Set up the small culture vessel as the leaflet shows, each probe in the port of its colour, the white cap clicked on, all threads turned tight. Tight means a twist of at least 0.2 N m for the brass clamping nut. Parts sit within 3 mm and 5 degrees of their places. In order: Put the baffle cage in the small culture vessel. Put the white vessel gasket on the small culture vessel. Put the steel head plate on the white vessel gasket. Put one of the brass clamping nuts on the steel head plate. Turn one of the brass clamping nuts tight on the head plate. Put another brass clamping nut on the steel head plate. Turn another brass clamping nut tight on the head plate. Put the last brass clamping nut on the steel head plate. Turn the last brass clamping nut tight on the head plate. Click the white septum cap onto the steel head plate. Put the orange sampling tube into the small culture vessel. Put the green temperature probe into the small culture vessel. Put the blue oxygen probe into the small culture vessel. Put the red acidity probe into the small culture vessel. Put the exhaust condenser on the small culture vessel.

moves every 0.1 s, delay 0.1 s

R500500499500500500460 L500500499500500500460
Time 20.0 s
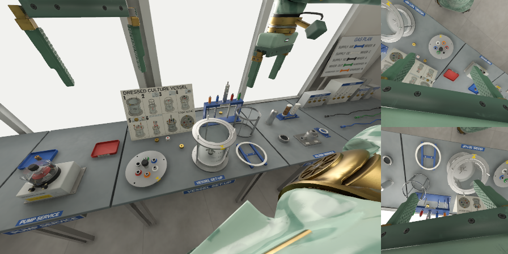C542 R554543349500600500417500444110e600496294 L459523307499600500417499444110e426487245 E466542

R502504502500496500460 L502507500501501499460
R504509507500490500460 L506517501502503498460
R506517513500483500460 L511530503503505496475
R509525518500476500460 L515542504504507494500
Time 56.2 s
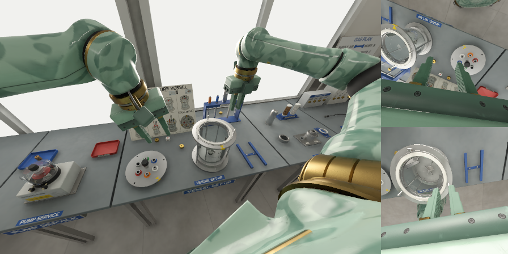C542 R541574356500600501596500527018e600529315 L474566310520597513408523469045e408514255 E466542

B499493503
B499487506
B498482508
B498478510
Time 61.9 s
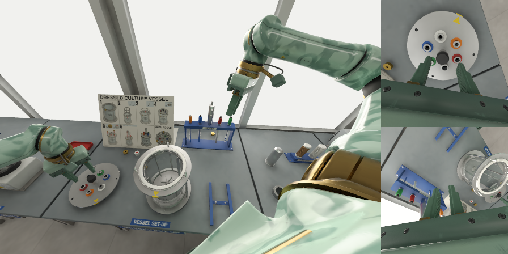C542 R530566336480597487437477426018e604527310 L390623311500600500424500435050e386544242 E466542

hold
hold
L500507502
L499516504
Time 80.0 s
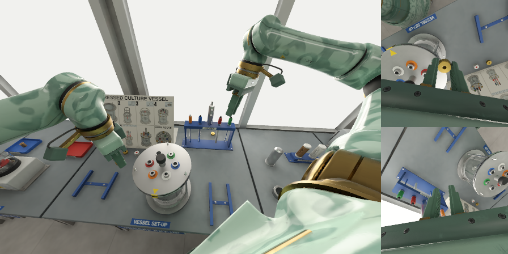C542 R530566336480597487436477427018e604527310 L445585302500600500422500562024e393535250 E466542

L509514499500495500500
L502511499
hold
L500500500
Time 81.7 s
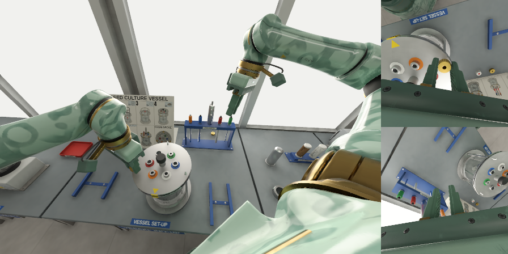C542 R530565336480597487436477427018e604527310 L451595301500600500415500552024e396541253 E466542

L499503501501541500500
L499503500500550500500
L499503500500552500500
L500503500500552500500
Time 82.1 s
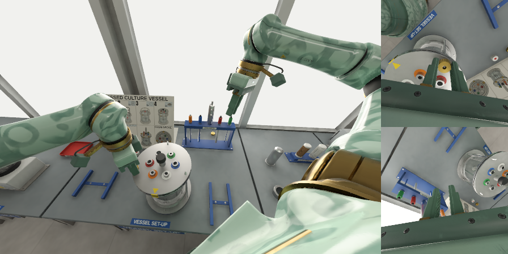C542 R530566336480597487436477427018e604527310 L451596302500600500461500592024e396537253 E466542

L500503500500552500500
L500503500500552500500
L500502500501552500500
L500502500501552500500
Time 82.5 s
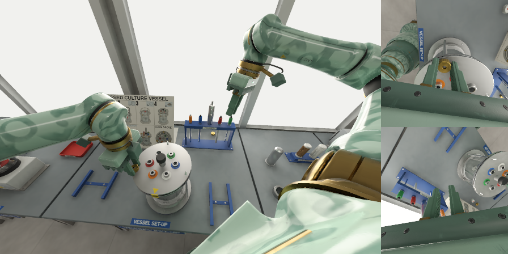C542 R530565336480597487436477427018e604527310 L451596302500600500538500592024e397533253 E466542

L500502499500552500500
L500502499500551500500
L499502499500552500500
L499502499500552500500
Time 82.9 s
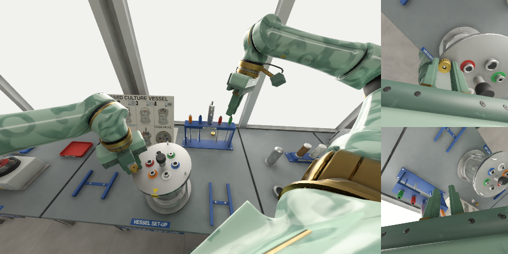C542 R530565336480597487436477427018e604527310 L451596302500600500588500547024e398529252 E466542

L499502499501552500500
L499502499501552499500
L499502499500552500500
L499502499500552500500
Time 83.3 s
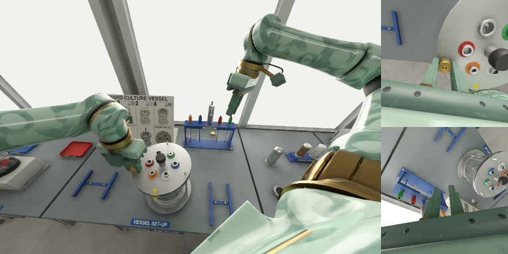C542 R530565336480597487436477427018e604527310 L451596302500600501595500470024e398526252 E466542

L499502499500552500500
L499502499500552500500
L498502499500552500500
L498502500501552500500
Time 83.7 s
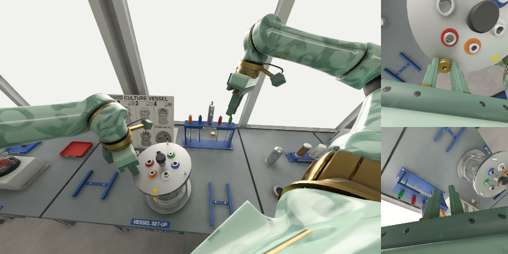C542 R530565336480597487436477427018e604527310 L451596302501600500537500407024e399523252 E466542

L498502500501552500500
L498501500501551500500
L498501500500551500500
L498501500501552501500
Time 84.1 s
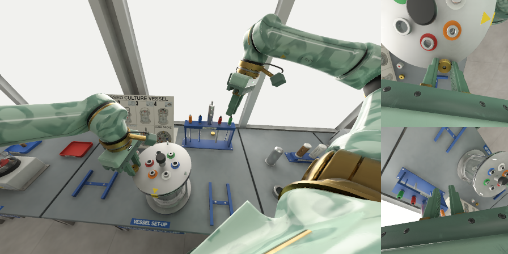C542 R530565336480597487436477427018e604527310 L451596301501600500469500405024e400521252 E466542

L498501500501552500500
L499501500501552500500
L499501501501552500500
L499501501501552500500
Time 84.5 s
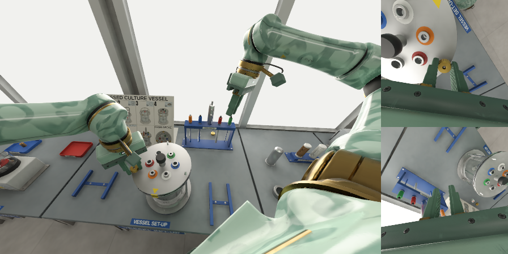C542 R530565336480597487436477427018e604527310 L451596301500600500411500455024e401519252 E466542

L499501501501548500500
L499501501501530500500
L499501501500511500500
hold
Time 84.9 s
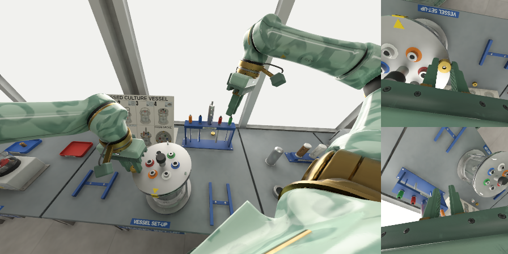C542 R530565336480597487436477427018e604527310 L451596301500600500402500518024e401518252 E466542

hold
L499501501500500500510
hold
hold
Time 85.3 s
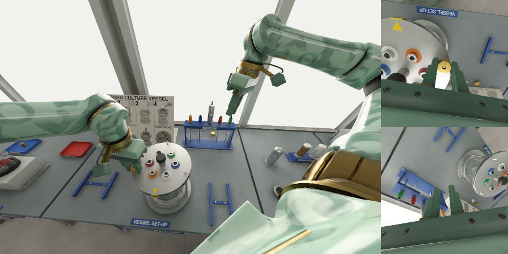C542 R530565336480597487436477427018e604527310 L451596302500600500402500520034e402518252 E466542

hold
L501499499501496500500
L501499499500477500500
L500500499499457500500
